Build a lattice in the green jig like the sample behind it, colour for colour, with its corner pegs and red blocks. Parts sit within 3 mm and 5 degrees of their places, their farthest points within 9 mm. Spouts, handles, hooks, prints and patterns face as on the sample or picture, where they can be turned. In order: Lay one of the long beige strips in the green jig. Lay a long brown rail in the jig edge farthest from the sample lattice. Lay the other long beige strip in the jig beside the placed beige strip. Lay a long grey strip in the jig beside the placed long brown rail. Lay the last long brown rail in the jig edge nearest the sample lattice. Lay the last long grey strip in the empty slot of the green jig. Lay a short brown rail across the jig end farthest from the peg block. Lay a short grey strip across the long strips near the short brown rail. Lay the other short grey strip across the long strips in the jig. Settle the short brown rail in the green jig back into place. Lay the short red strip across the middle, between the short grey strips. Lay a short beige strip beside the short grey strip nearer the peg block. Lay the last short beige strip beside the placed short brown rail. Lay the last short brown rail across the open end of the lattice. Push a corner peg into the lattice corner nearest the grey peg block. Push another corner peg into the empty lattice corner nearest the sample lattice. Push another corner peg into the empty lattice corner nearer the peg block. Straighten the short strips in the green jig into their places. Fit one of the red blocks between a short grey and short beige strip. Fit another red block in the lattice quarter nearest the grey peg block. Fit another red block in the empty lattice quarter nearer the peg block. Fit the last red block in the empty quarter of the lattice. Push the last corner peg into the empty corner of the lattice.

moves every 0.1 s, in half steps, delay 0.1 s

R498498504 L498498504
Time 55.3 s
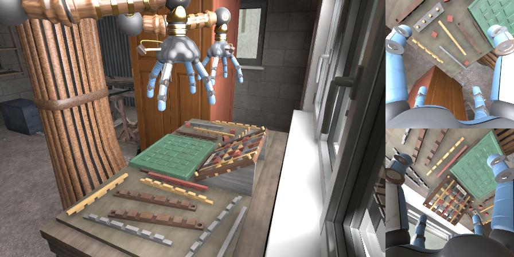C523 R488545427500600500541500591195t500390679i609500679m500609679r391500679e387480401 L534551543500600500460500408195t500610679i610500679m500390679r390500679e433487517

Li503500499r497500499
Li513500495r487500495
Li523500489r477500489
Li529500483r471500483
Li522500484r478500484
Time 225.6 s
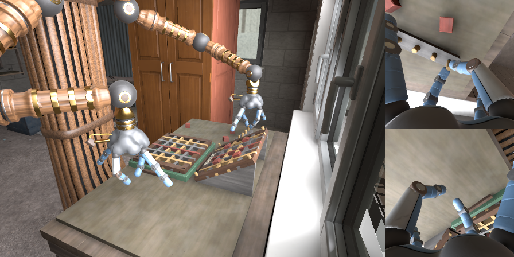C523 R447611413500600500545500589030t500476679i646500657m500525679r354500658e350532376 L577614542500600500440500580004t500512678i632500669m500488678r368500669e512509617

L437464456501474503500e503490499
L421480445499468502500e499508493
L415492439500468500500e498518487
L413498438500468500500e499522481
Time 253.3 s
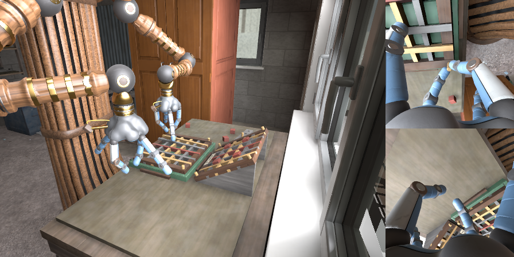C523 R447599412500600500545500589030t500476679i646500657m500525679r354500658e351529374 L468613522501600501403501475005t500512677i616500677m501488678r378500675e491538623

Lt500483489m499527481r495500497
Lt500494497m500510495r498500499
L499500502t500501500m500499500r499500500
Lt500501500m500499500r501500500
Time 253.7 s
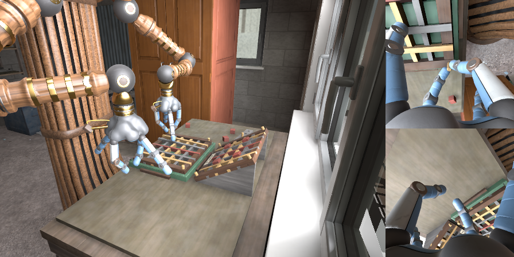C523 R447599412500600500545500589030t500476679i646500657m500525679r354500658e351529374 L468613522501600501403501475006t500513678i616500677m500487678r376500675e491538623

L498498504t500501499m500499499
L498488504t500501499m500499499r502500502
L498480504t500501500i505500497m500499500r499500500
L499476502t500501500m500499500
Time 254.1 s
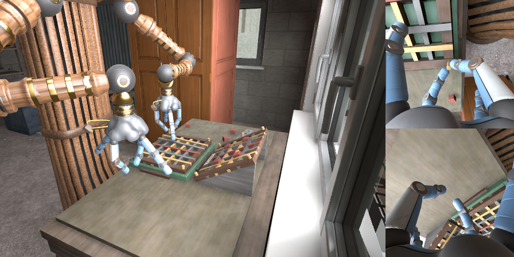C523 R447599412500600500545500589030t500476679i646500657m500525679r354500658e351529374 L468611522501600501403501475011t500515677i616500677m501485678r378500675e491538623

L499478502i508500496r494500497
L499486502t500501500i516500491m500499500r486500490
Lt500502501i519500488r488500492
Li516500489r484500488
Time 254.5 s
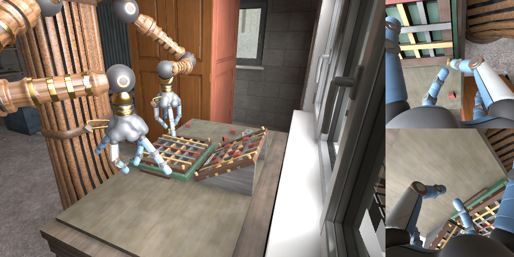C523 R447599412500600500545500589030t500476679i646500657m500525679r354500658e351529374 L468607522501600501403501475013t500516678i633500667m501484678r369500670e491538623

Li511500492m499499501
Lt500498501i507500494m499502501r489500490
Lt500496500m500504500
Lt500495500i502500498m500506500
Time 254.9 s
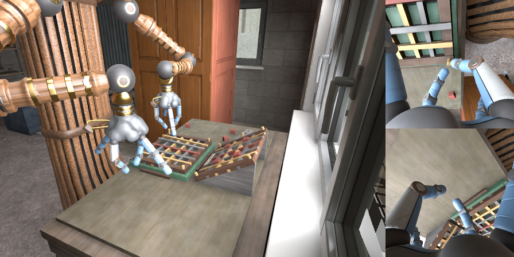C523 R447599412500600500545500589030t500476679i646500657m500525679r354500658e351529374 L468608522501600501403501475011t500515679i643500661m500485679r359500662e491538623

Lt500495500m500506500
Lt500495500m500506500
Lt500495500m500506499
Lt500498499m500505498
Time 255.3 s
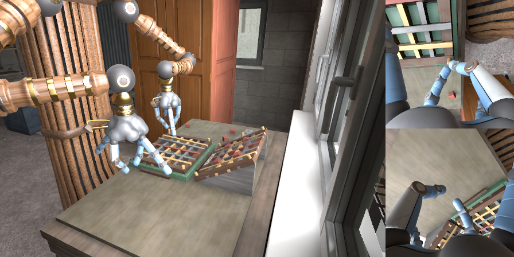C523 R447599412500600500545500589030t500476679i646500657m500525679r354500658e351529374 L468608522501600501403501475000t500509679i643500661m500491680r360500662e491538623

L499504502t500490494i501500499m500516490r497500497
L499512502t500486492i494500504m500521487r503500503
L499514502t500493497i489500509m500510495r510500508e504498497
L498514504t500498499m500504498r507500505
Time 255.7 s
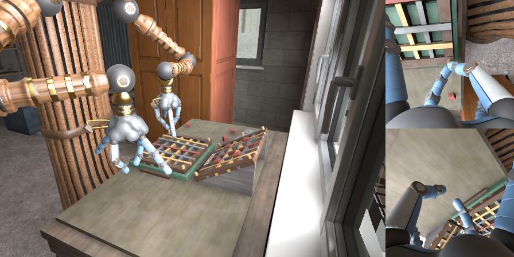C523 R447599412500600500545500589030t500476679i646500657m500525679r354500658e351529374 L468609522501600501403501475000t500507678i637500665m500493678r362500665e491538623

L500516504t500496497i500500499m500508495r501500501
L501520503i505500496m500509495r496500497
L501522503i505500496r495500496
L501522503i502500499r495500496
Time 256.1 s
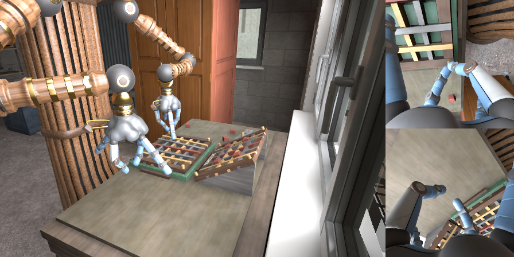C523 R447599412500600500545500589030t500476679i646500657m500525679r354500658e351529374 L468612522500600501403501475000t500507678i635500666m500492679r365500667e491538623

L499522502i500500499r497500498
L501526503i501500499r500500499
Lr499500499
Lr500500499
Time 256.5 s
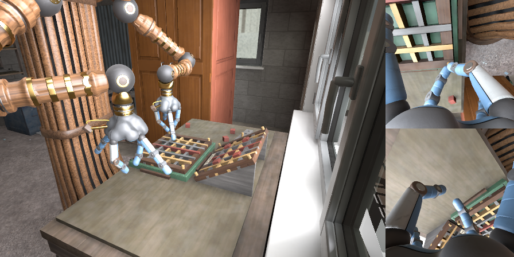C523 R447599413500600500545500589030t500476679i646500657m500525679r354500658e351529374 L468613522500600501403501475000t500506676i636500665m500491679r363500665e491538623

Lr499500500
Lr501500501
L500522504r501500501
L500510504t500503501i502500498m500503497r500500499
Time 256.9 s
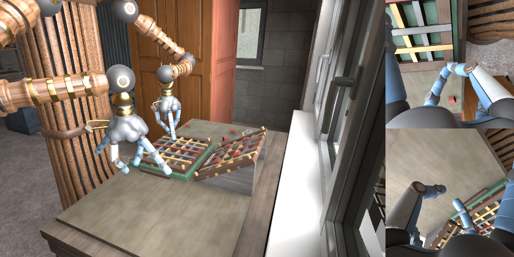C523 R447599413500600500545500589030t500476679i646500657m500525679r354500658e351529374 L468613522500600501403501475000t500506676i638500664m500491679r362500665e491538623

L502494505t500513502i506500495m500491499r497500497
L504478509500502500500t500516502i508500494m500481501r494500495
L506466517500504500500t500516501m500483501
L516470541500508500500i503500497e509460537
